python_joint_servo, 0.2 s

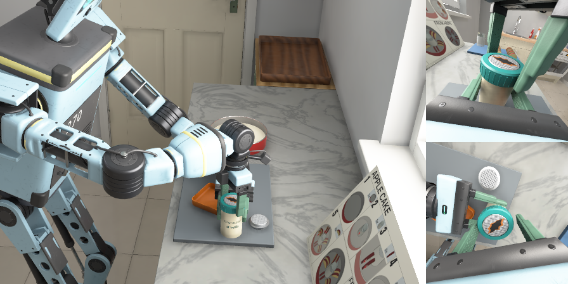R joints 97 17 -81 69 -101 93 12, 574 -104 119, 0 -1 -100, 63 -77 1, 81. L joints 60 3 -42 55 -76 52 -82, 575 -103 74, 13 -97 -20, -99 -13 -1, 58. Torso joints 480. Camera 775 -1301 1045, -18 84 -52, 97 23 3
right.servo_j([1.689, 0.298, -1.422, 1.201, -1.760, 1.615, 0.203])
right.gripper.move(0.081)
left.servo_j([1.042, 0.045, -0.730, 0.967, -1.322, 0.905, -1.425])
left.gripper.move(0.058)
torso.move(0.480)

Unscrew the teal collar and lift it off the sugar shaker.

right.servo_j([1.676, 0.295, -1.399, 1.201, -1.777, 1.630, 0.680])
left.servo_j([1.041, 0.045, -0.730, 0.968, -1.322, 0.905, -1.425])
left.gripper.move(0.048)
